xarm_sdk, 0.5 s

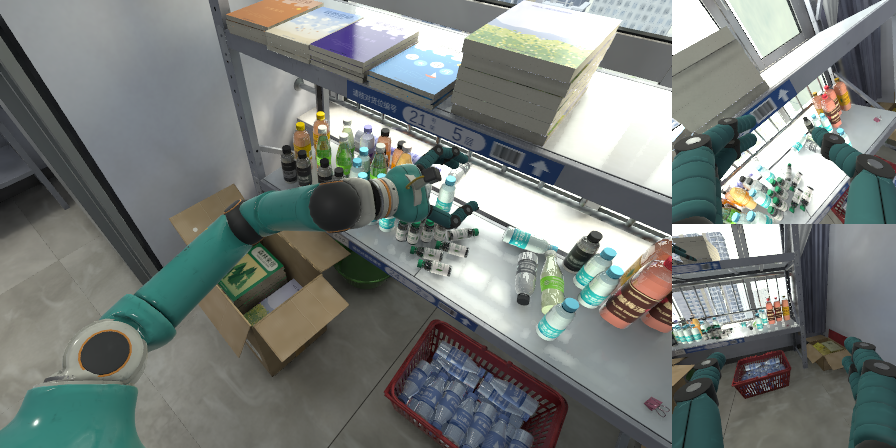R 331 -387 768, 91 41 -7, 40 -91 -8, 126, tips 0 -75 146, 12 74 147, -12 74 147. L 718 317 1074, 96 17 -20, 4 -84 -54, 61, tips 0 39 145, 12 -38 146, -12 -38 147. Base. Camera 413 -69 1477, 15 65 -74, 97 -25 -2
right.set_servo_cartesian([330.8, -386.8, 768.0, -129.0, -83.8, -26.9])
right.set_gripper_position(850)
right.move_thumb(0.0, -74.9, 145.6)
right.move_index(11.5, 73.7, 146.7)
right.move_middle(-11.5, 73.7, 146.7)
left.set_servo_cartesian([717.8, 317.2, 1074.0, -110.4, -55.1, -62.9])
left.set_gripper_position(408)
left.move_thumb(0.0, 39.5, 145.2)
left.move_index(11.5, -38.2, 146.3)
left.move_middle(-11.5, -38.2, 147.0)
base.move(0.0, 0.0, 0.0)

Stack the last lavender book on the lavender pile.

right.set_servo_cartesian([330.8, -386.7, 767.6, -129.4, -83.7, -26.5])
left.set_servo_cartesian([701.3, 294.1, 1018.5, -112.1, -45.3, -73.0])
left.set_gripper_position(407)
left.move_thumb(0.0, 39.6, 145.3)
left.move_index(11.5, -37.9, 146.3)
left.move_middle(-11.5, -38.1, 147.1)
